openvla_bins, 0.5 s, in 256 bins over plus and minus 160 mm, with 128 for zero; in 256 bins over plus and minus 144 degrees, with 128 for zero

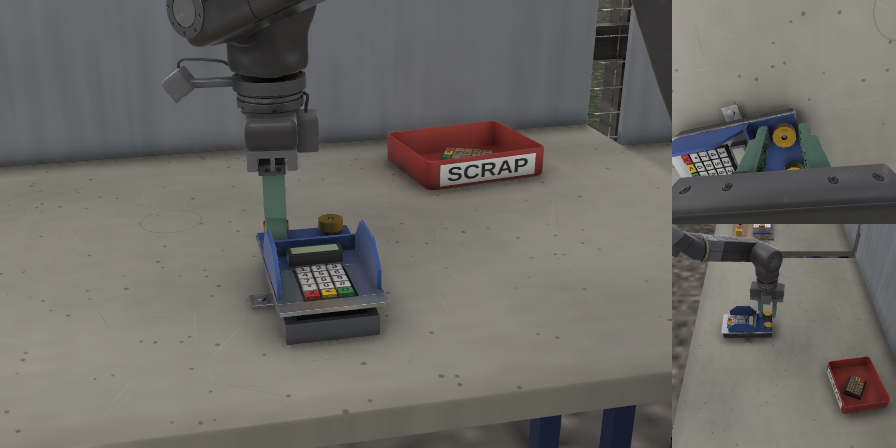R -60 -1 896, 2 93 38, -7 -38 92, 34. Base. Camera 390, -1 -93 -38

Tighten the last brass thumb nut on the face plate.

128 129 128 127 79 108 80 128 128 128
